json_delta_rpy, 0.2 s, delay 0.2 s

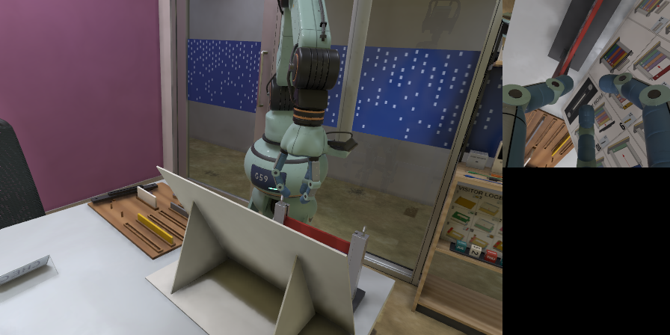R 429 258 229, -1 0 -100, 99 -12 -1, 31, tips 0 -24 147, 21 12 147, -20 12 147. Base. Camera 994 461 491, -82 -47 -34, -52 85 7

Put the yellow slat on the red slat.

{"arm": {"position": {"x": 9.3, "y": -43.4, "z": 0.4}, "rotation": {"roll": -0.1, "pitch": -0.1, "yaw": -0.3}}}
